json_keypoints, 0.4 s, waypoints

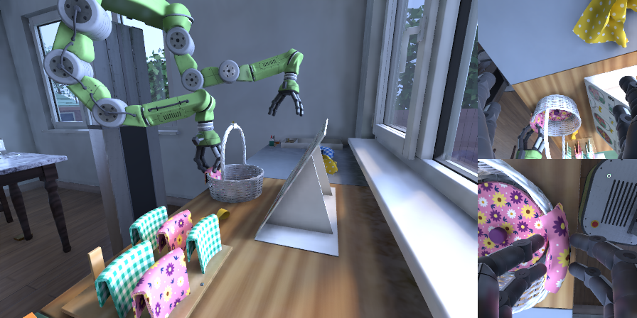R 342 36 89, 7 1 -100, -98 -18 -7, 26, tips 18 -21 146, 18 21 146, -18 20 146, -18 -21 146. L 504 418 281, -5 -26 -97, 98 -18 0, 126, tips 18 74 147, 18 -74 147, -18 -74 147, -18 74 147. Base. Camera 871 -619 328, -51 83 -24, 86 51 -4
{"right": {"points": [333.6, 34.1, 208.8, 363.9, 39.9, 90.6, 319.2, 31.7, 87.5], "thumb": [18.0, -20.6, 146.1], "index": [18.4, 21.0, 146.3], "middle": [-18.4, 20.4, 146.5], "ring": [-18.4, -20.6, 146.2]}, "left": {"points": [510.1, 448.5, 396.7, 576.3, 404.6, 280.8, 432.6, 430.6, 280.9], "thumb": [18.4, 74.0, 146.6], "index": [18.4, -74.1, 146.5], "middle": [-18.4, -74.1, 146.5], "ring": [-18.4, 74.1, 146.5]}, "base": [0.0, 0.0, 0.000]}

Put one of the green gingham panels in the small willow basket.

{"right": {"points": [337.7, 8.3, 245.1, 373.5, 15.2, 127.3, 317.6, 4.9, 123.4], "thumb": [18.0, -26.5, 146.0], "index": [18.4, 26.7, 146.3], "middle": [-18.4, 27.6, 146.4], "ring": [-18.4, -27.4, 146.1]}, "left": {"points": [509.6, 448.5, 396.7, 575.9, 404.6, 280.9, 432.2, 430.7, 280.9]}, "base": [0.2, -0.2, 0.000]}
